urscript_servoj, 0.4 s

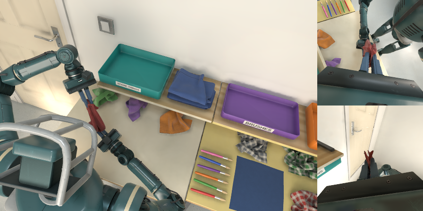R joints 27 27 -63 116 67 1 124, 380 107 219, 36 91 21, -80 42 -42, 4. L joints 115 40 -83 95 140 -96 -58, 368 97 424, -29 -41 -86, -82 58 0, 8. Torso joints 325. Base. Camera -83 -305 1167, 59 14 -80, 33 -94 7
servoj([0.4647, 0.4723, -1.1022, 2.0181, 1.1685, 0.0174, 2.1597]) # right
rq_move(246) # right
servoj([2.0108, 0.7033, -1.4436, 1.6580, 2.4442, -1.6814, -1.0199]) # left
rq_move(235) # left
set_torso([0.325])
set_base([0.000, 0.000, 0.0000])

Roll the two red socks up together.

servoj([0.4610, 0.4713, -1.0971, 2.0207, 1.0430, 0.0119, 2.0180]) # right
rq_move(255) # right
servoj([2.0062, 0.7104, -1.4428, 1.6630, 2.4411, -1.6824, -1.0243]) # left
rq_move(237) # left
set_base([0.000, 0.000, -0.0001])
